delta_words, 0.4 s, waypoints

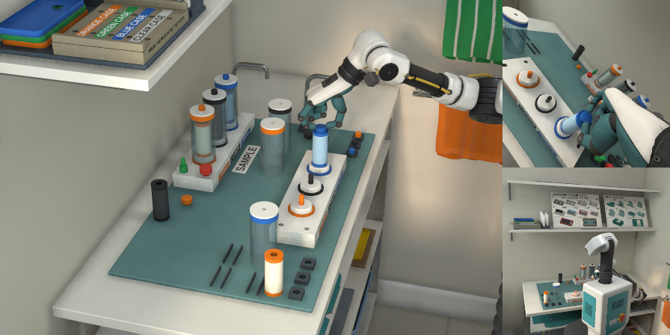R 155 921 1709, -3 100 0, -100 -2 -6, 9, tips 17 32 104, 18 68 107, 6 45 63, -10 43 56, -22 41 51. Base. Camera 1889, 0 51 86, 100 1 0

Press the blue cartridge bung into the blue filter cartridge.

R right 3 down 19 tipright 1 close 9t505529482i507468479m500501499r500500500l501500500 B500500500
